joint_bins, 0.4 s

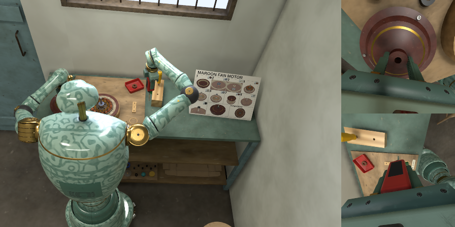R joints 132 54 -110 101 -108 115 -100, 479 -298 297, 1 0 -100, -96 -28 -1, 42. L joints 56 30 -44 91 104 -137 46, 528 217 60, 0 0 -100, -72 -69 0, 44. Torso joints 294. Base. Camera -699 -245 1547, 61 -10 -79, -2 -99 11

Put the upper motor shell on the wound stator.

128 128 128 128 128 128 128 74 134 130 125 130 137 124 134 79 128 128 128 128
